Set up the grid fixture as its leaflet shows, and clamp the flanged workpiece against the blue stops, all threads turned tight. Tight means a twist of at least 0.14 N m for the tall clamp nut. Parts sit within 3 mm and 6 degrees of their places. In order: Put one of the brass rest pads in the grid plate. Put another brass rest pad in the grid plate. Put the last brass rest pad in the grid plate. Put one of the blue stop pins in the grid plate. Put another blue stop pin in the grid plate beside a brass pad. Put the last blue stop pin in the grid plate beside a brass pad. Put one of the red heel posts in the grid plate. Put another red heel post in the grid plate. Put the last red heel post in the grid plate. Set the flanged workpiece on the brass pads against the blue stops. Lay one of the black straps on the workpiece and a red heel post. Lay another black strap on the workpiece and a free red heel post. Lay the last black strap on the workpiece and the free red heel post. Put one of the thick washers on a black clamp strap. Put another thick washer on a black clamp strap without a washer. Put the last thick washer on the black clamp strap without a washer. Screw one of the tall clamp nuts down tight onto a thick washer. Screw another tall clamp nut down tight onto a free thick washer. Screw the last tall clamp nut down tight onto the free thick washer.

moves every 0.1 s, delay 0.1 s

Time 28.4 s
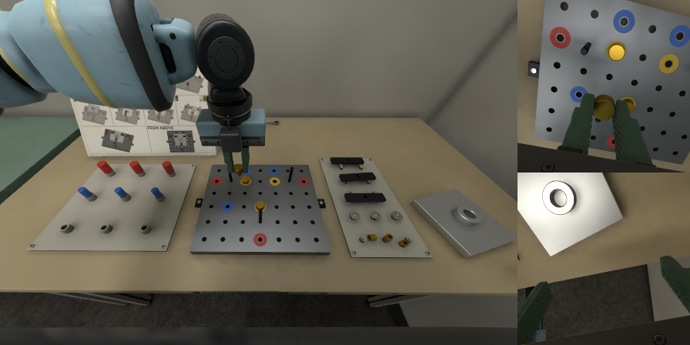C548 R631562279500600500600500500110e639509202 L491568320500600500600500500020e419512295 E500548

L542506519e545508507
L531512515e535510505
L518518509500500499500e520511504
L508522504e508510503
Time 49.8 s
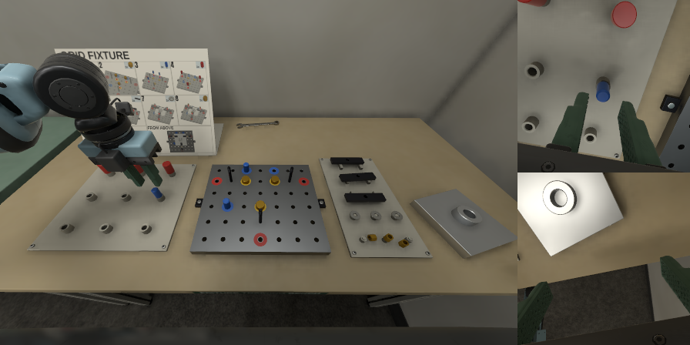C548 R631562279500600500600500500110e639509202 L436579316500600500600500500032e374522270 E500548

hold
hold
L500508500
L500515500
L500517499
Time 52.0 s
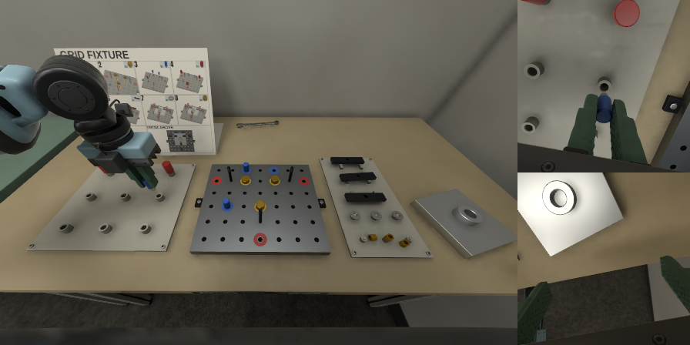C548 R631562279500600500600500500110e639509202 L436576316500600500600500500015e374521270 E500548

L527471508
L542485513e531485526
L551497515e540487531
L553500516
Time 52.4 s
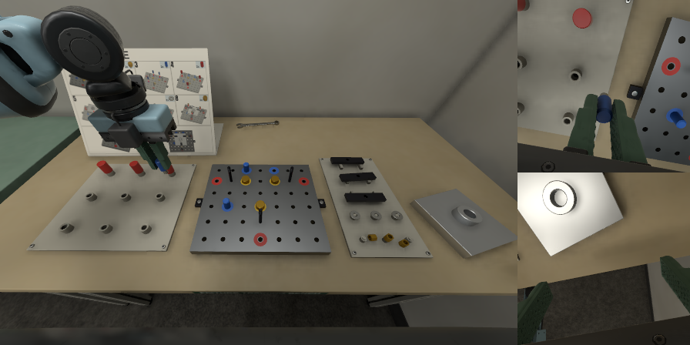C548 R631562279500600500600500500110e640509202 L450566320500600500600500500015e383515277 E500548

L553500515
L553500515500500499500
L553500516e548497522
L553500516e549497518
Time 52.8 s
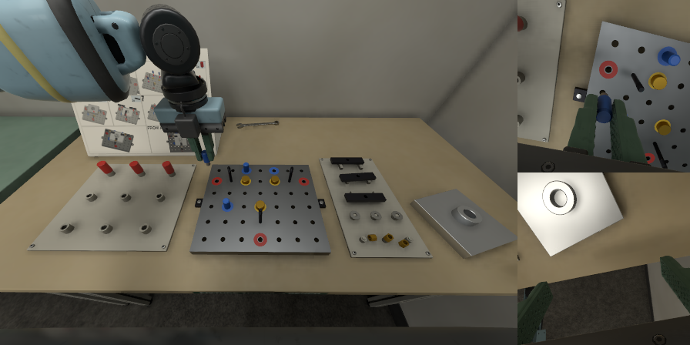C548 R631562279500600500600500500110e640509202 L473567327500600499600500500015e402513289 E500548

L553500515e551499515
L553501515e554502513
L552501515e553504509
L549503515e553506506
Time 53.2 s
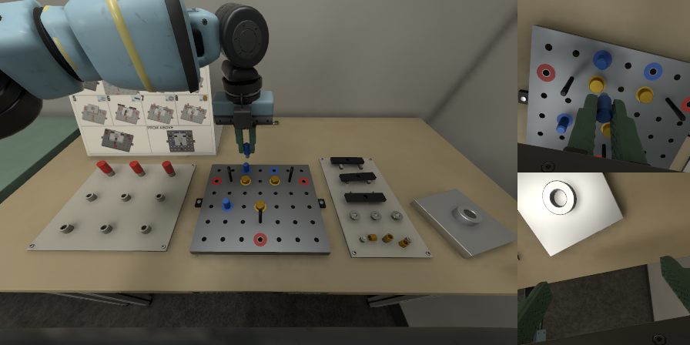C548 R631562279500600500600500500110e639509202 L495567334500600500600500500015e425512296 E500548

L540509512e545509504
L526516508e528510502
L512523505500500499500
L503526502
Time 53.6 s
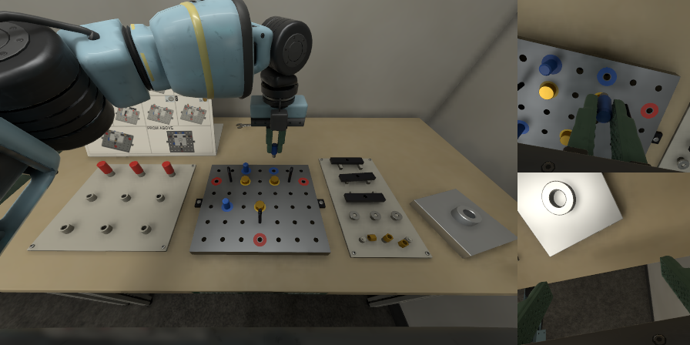C548 R631562279500600500600500500110e639509202 L510572338500600500600500500015e444516298 E500548

L500525501
L500523500
L500517500
hold
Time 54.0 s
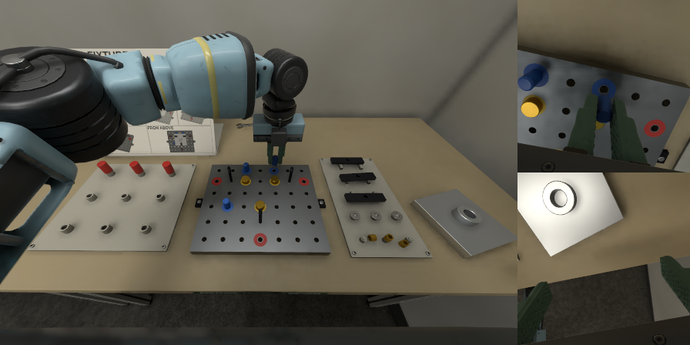C548 R631562279500600500600500500110e640509202 L511582338500600500600500500015e444522299 E500548

L500501500
hold
L500500500
L500502500
L500505500
L500507501
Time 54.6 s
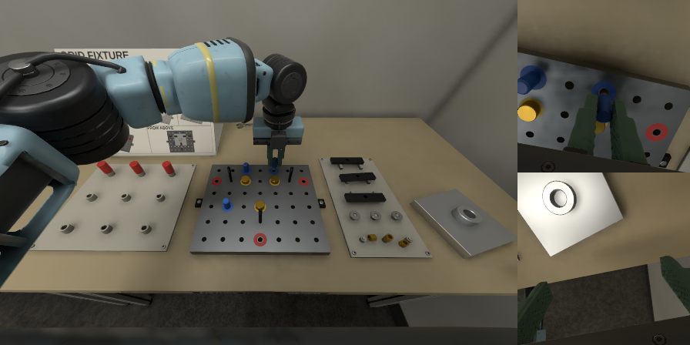C548 R631562279500600500600500500110e639509202 L511583338500600500600500500015e444523300 E500548

L500508501
L500508500
L500509500
L500508500
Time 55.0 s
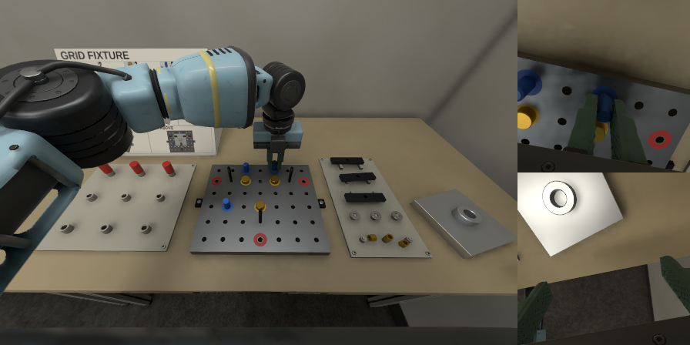C548 R631562279500600500600500500110e640509202 L511587339500600500600500500015e444525300 E500548

hold
hold
L500502500500500500510
L500502500500500500508
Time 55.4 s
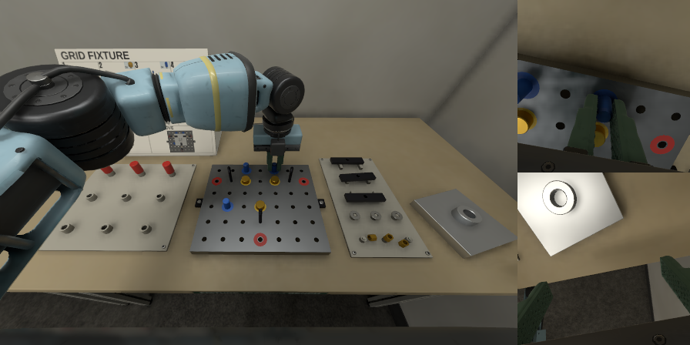C548 R631562279500600500600500500110e640509203 L511588339500600500600500500015e444526300 E500548

hold
hold
L500493500e500492498
L500482500
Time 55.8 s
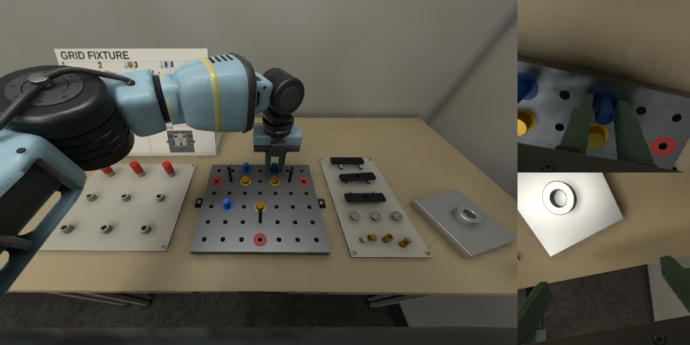C548 R631562279500600500600500500110e639509202 L511589339500600500600500500023e444526300 E500548

L499470500
L495463499
L482467500500500500515
L464480500e466486497
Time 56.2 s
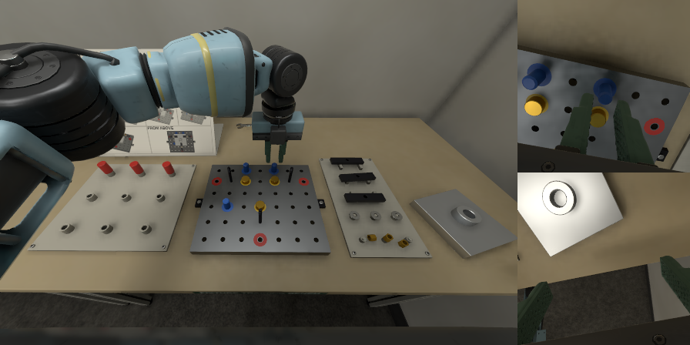C548 R631562279500600500600500500110e639509202 L510578339500600500600500500023e443520299 E500548

L451492500e455492497
L446497500e450495494
L446499500e452498492
L446500499e454500490
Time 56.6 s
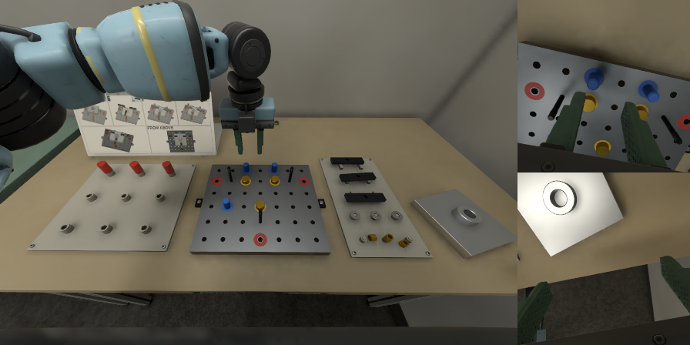C548 R631562279500600500600500500110e640509202 L491572338500600500600500500038e426516297 E500548

L446501499e455501487
L446500500e457502485
L446500500e460504484
L445499500e461503481
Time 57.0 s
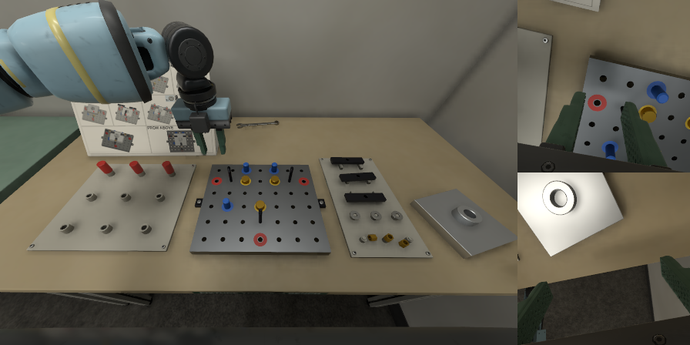C548 R631562279500600500600500500110e640509202 L468572338501600500600499500038e406516292 E500548

L447500499e464504480
L446500500e466505479
L446500500e469505479
L446500500e471505478
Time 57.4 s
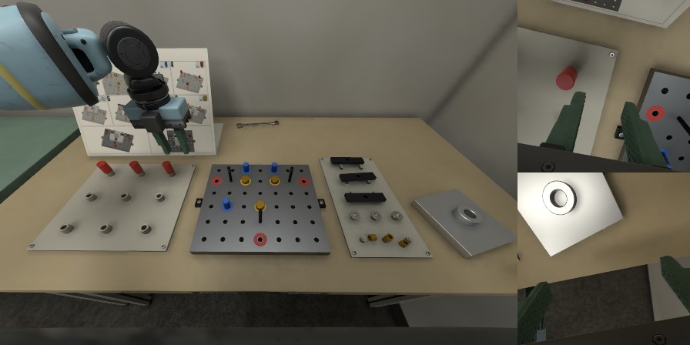C548 R631562279500600500600500500110e639509202 L444572338501600500600499500038e390518283 E500548

L446500500e473505477
L446501500e476506478
L446500500e479505479
L447499500501500501500
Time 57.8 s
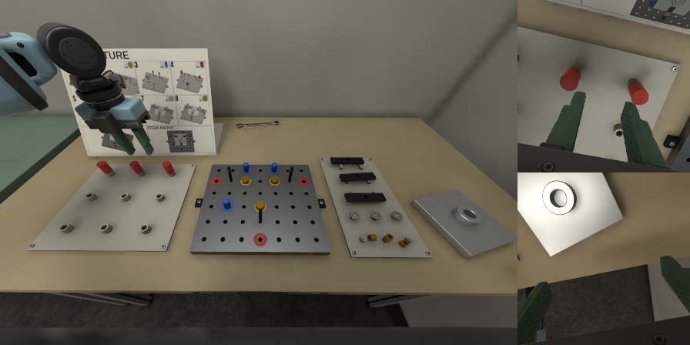C548 R631562279500600500600500500110e640509202 L421572338501600499600499500038e378520274 E500548

L447501500
L448504500500500500500
L459508500
L475514500
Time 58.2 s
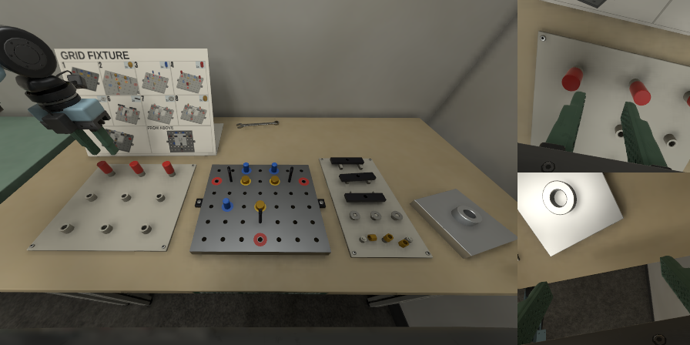C548 R631562279500600500600500500110e640509202 L398573338500600500600500500038e370524266 E500548

L488514500
L496508500
hold
L501500500
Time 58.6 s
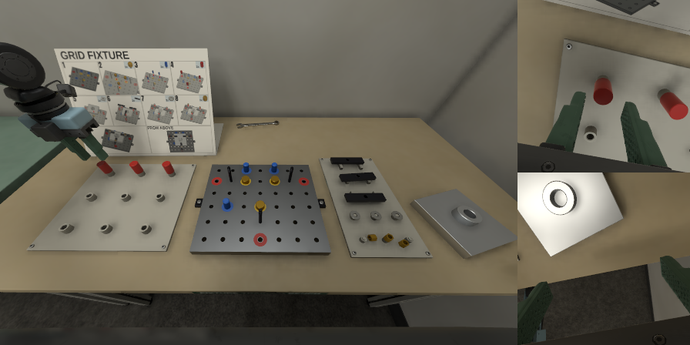C548 R631562279500600500600500500110e640509202 L391578338500600500600500500038e368526264 E500548

hold
L500504500
L500513500e500502501
L500518500e499503499
L500517500e499505500
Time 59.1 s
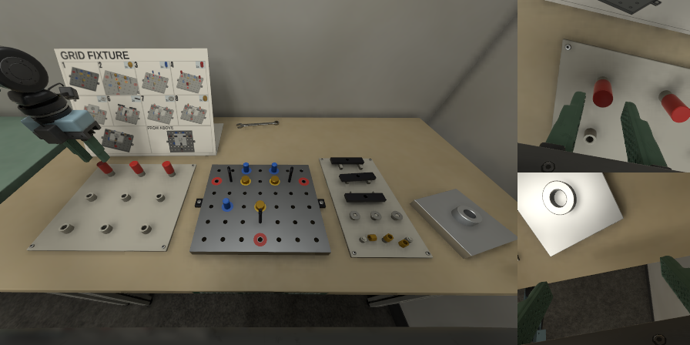C548 R631562279500600500600500500110e639509202 L391580338500600500600500500038e368527264 E500548

L499515500e499503499
L499513500e500503501
L500508501
L500504500
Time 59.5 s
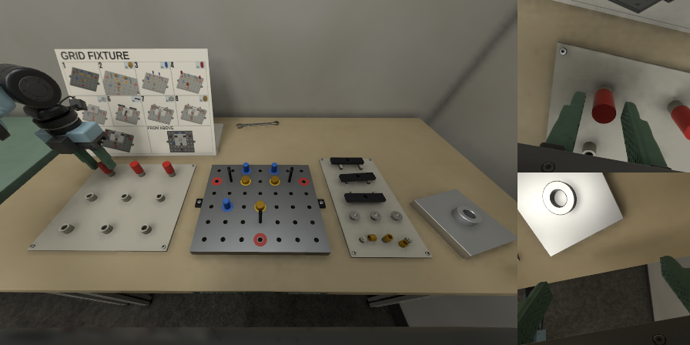C548 R631562279500600500600500500110e639509202 L390587338500600500600500500038e368529264 E500548

hold
hold
hold
L500501500500500500473
hold
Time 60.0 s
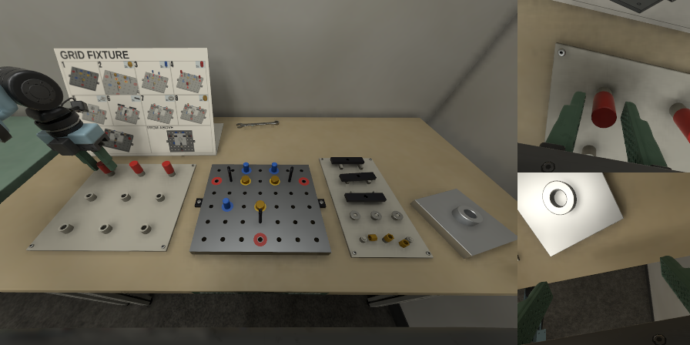C548 R631562279500600500600500500110e639509202 L390587338500600500600500500038e368529264 E500548

L500500500
hold
L500498500
L500491500
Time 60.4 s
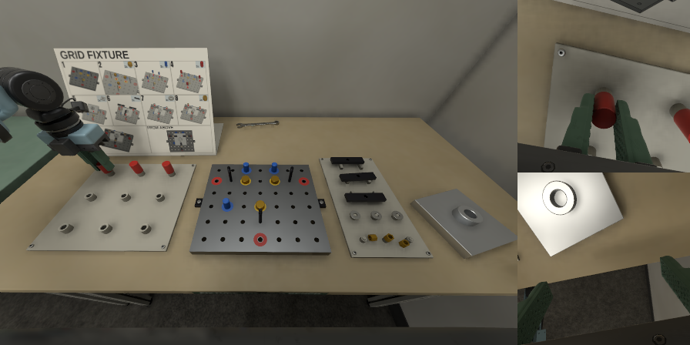C548 R631562279500600500600500500110e639509202 L390588337500600500600500500021e368529264 E500548

L500481500
L500470500
L502463500
L508461497
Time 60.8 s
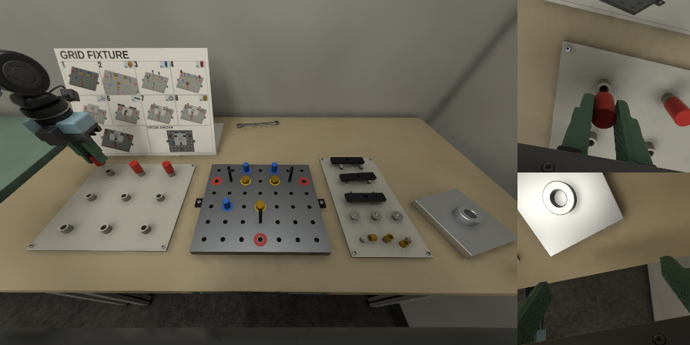C548 R631562279500600500600500500110e639509202 L390578338500600500600500500021e368527264 E500548

L516464492e503485500
L530477486e502488499
L543490481e502492500
L548499478e502495501
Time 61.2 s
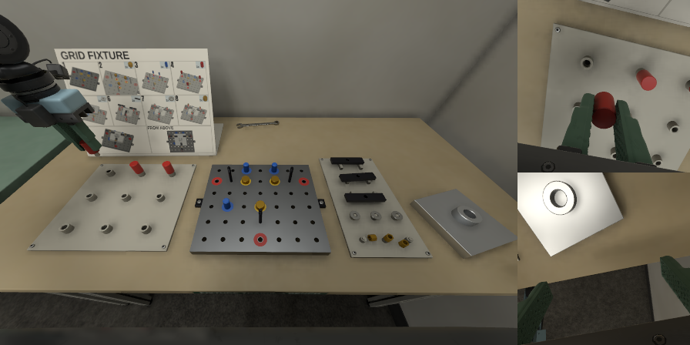C548 R631562279500600500600500500110e640509202 L400566333500600500600500500021e369521263 E500548

L549500478
L549500478
L549500477
L550500477e512491512
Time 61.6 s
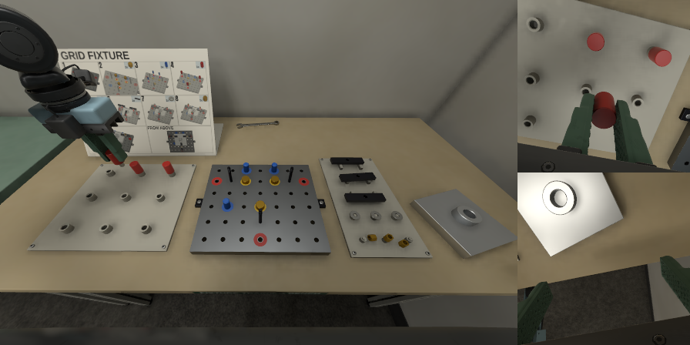C548 R631562279500600500600500500110e640509202 L421566324500600500600500500021e371519265 E500548

L549500478500500500500e516489515
L549500478e518490517
L549499478e520490518
L549500478e525488520
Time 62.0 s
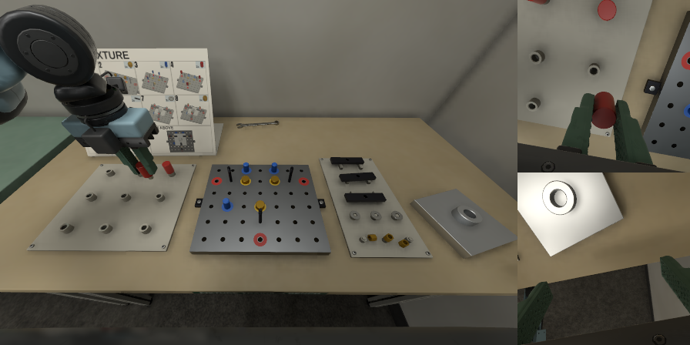C548 R631562279500600500600500500110e640509202 L445566313500600501600500500021e379514273 E500548

L549500478499500500500e527487520
L549500478e531488521
L549500478e533488520
L549500479e536488519
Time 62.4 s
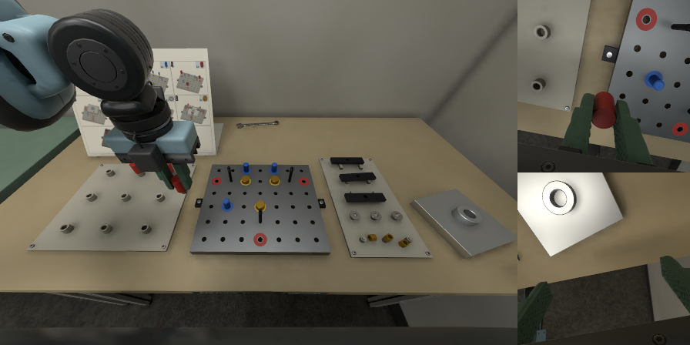C548 R631562279500600500600500500110e639509202 L464566305499600500600501500021e389510280 E500548

L548499478e539489518
L548499478e542489516
L548500479e544490514
L546503480e544492512
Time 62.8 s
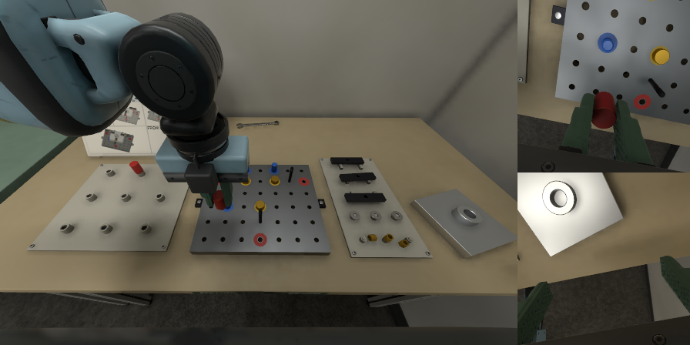C548 R631562279500600500600500500110e640509202 L485566295499600500600501500021e406505288 E500548

L541506482
L528514487
L515521493
L505524498
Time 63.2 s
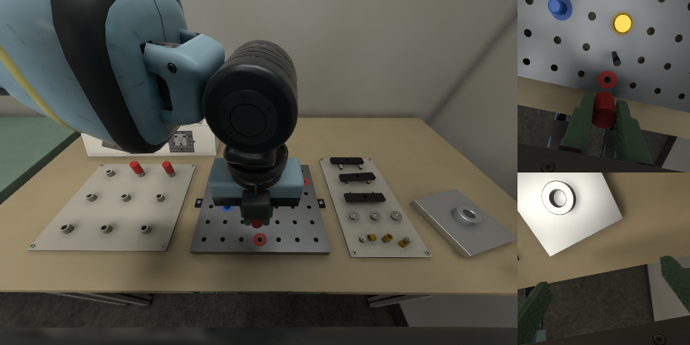C548 R631562279500600500600500500110e639509203 L500571289500600500600500500021e423503292 E500548

L501524500
L500524500
L500520500
L500512500e503502501
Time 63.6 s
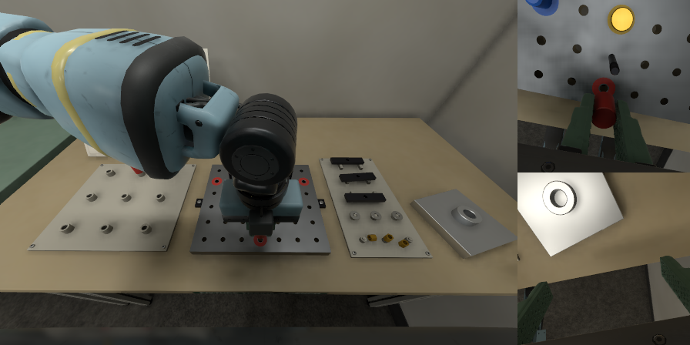C548 R631562279500600500600500500110e640509202 L501581288500600500600500500021e426509295 E500548

Le501497499
hold
hold
L499502500
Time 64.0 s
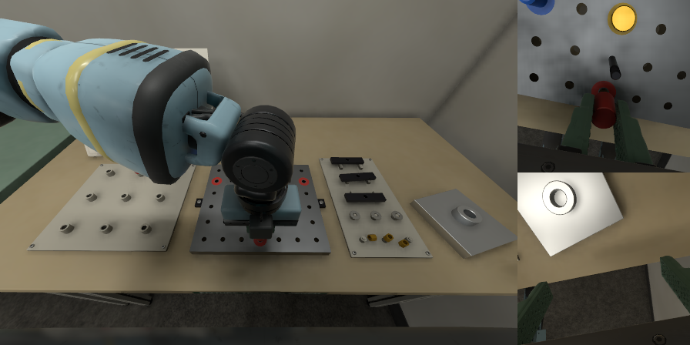C548 R631562279500600500600500500110e639509202 L501583288500600500600500500021e426509295 E500548

L499506500
L500508500
L500508500
L500509500
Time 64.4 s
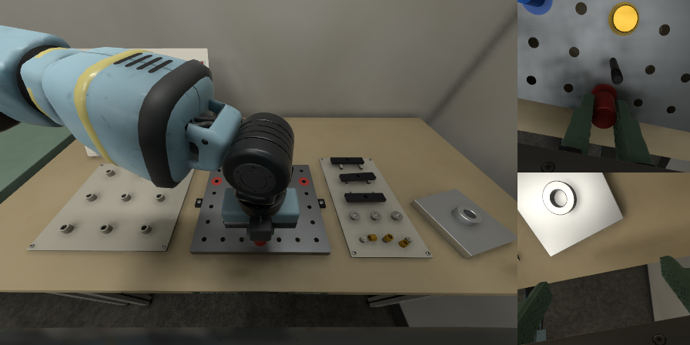C548 R631562279500600500600500500110e639509202 L501585288500600500600500500021e427510295 E500548

L500509500
L500506500
hold
hold
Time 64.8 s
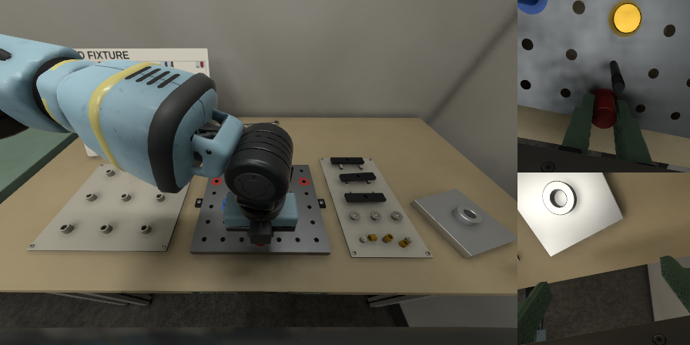C548 R631562279500600500600500500110e640509202 L501588288500600500600500500021e427512296 E500548

L500501500500500500510
L500501500500500500508
hold
hold
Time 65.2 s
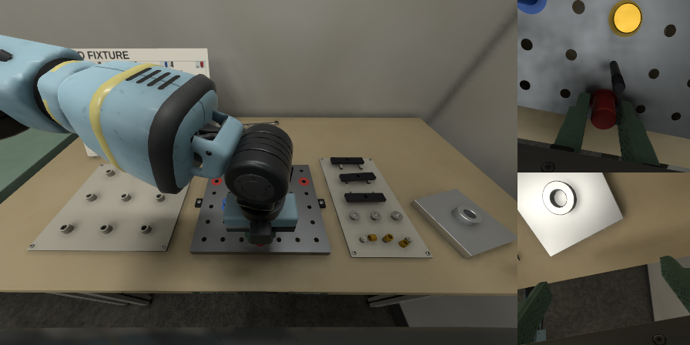C548 R631562279500600500600500500110e639509202 L501588288500600500600500500029e427512296 E500548

L500493500
L499481500
L497470502500500500509
L494463503
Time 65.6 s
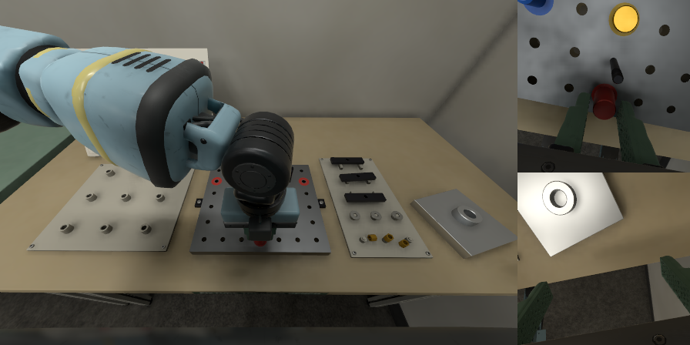C548 R631562279500600500600500500110e639509202 L501583288500600500600500500029e426510295 E500548

L483468509500498500500
L467482519500494500500e465494489
L455494525499491500500e456500487
L451498527499491500500
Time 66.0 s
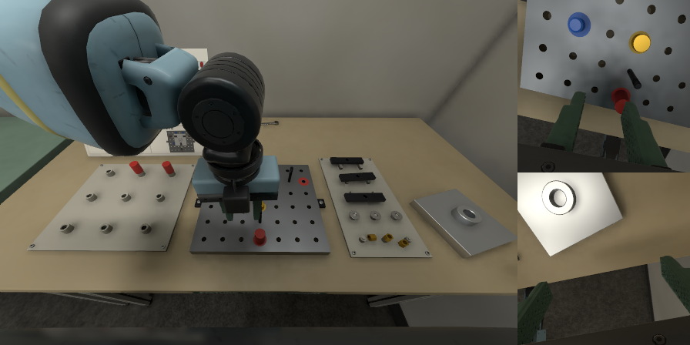C548 R631562279500600500600500500110e639509202 L490572294500600500600500506038e416506292 E500548

L451500528500492501500
L452500528501492501500
L452500528500491500500e463507481
L451500527500491500500
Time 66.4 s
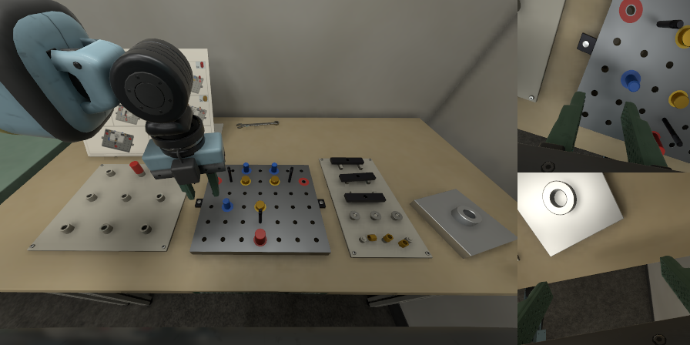C548 R631562279500600500600500500110e639509202 L469572306500600500598500518038e397509285 E500548

L451500528500492501500
L451500528500492501500
L451500528500491500500
L451500527501491500500e480508484
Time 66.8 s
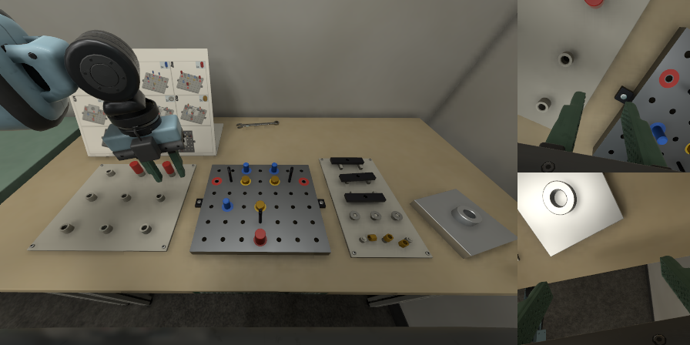C548 R631562279500600500600500500110e639509202 L448572318500600499595500531038e384513277 E500548

L452500527501492501500e485506487
L451500528500492501500e489505490
L453502528500491500500e491507493
L455504527500491500500e494507496
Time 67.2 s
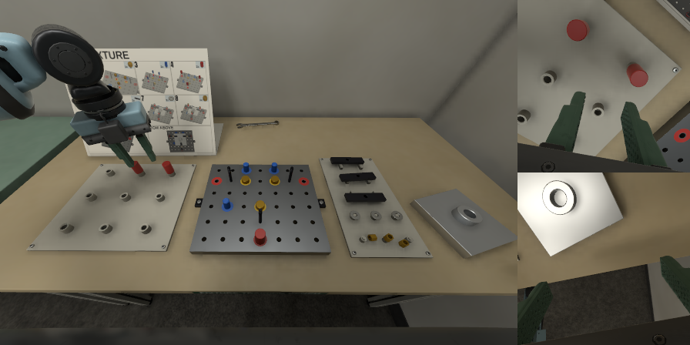C548 R631562279500600500600500500110e639509202 L424572332500600500590500544038e376517271 E500548

L463509521500493500500e496507498
L478516512e497507499
L491516506501499501500
hold
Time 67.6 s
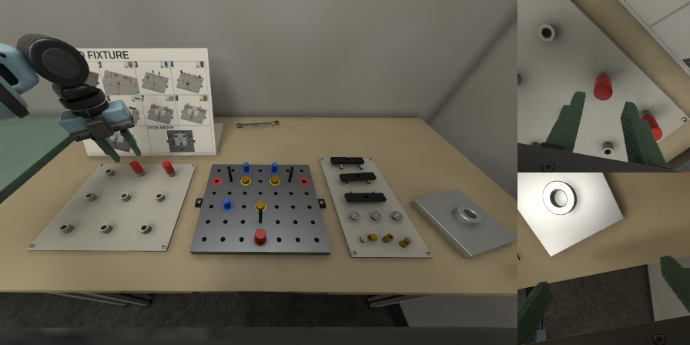C548 R631562279500600500600500500110e640509202 L413577337501600499587500550038e375520271 E500548

hold
hold
hold
L500508500
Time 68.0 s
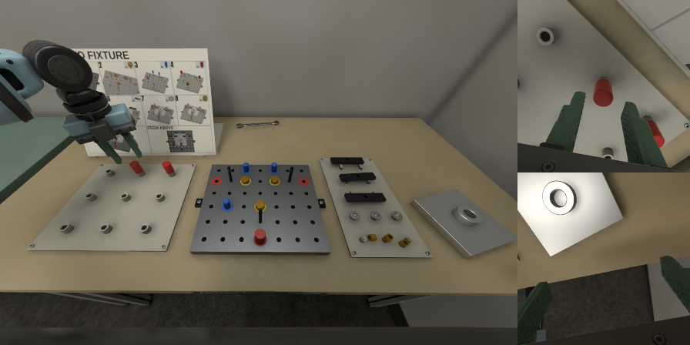C548 R631562279500600500600500500110e639509202 L413578338500600500587500550038e375521271 E500548

L500516499
L500519499
L500516500
L500513500
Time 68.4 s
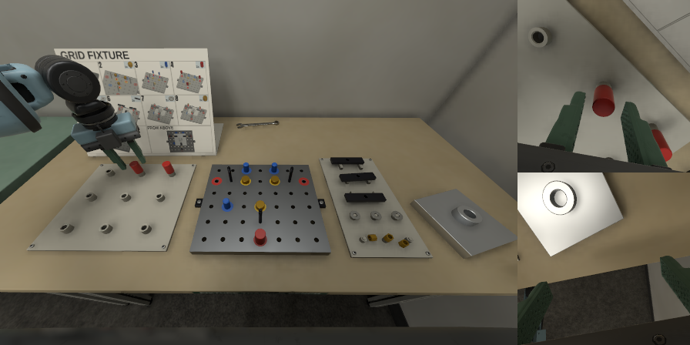C548 R631562279500600500600500500110e640509202 L413584338500600500587500550038e375523271 E500548

L500511500
L500506500
hold
hold
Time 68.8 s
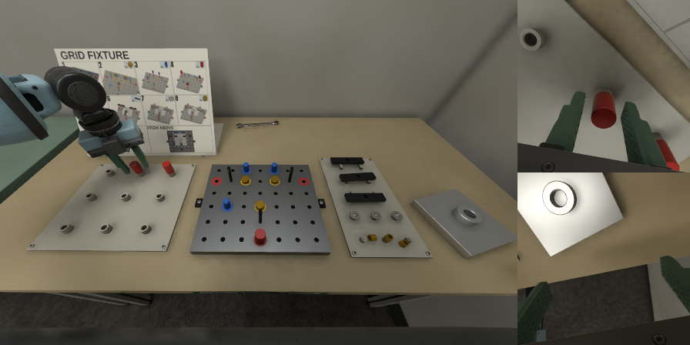C548 R631562279500600500600500500110e640509202 L413588338500600500587500550038e374525271 E500548

L500500500500500500473
hold
hold
hold
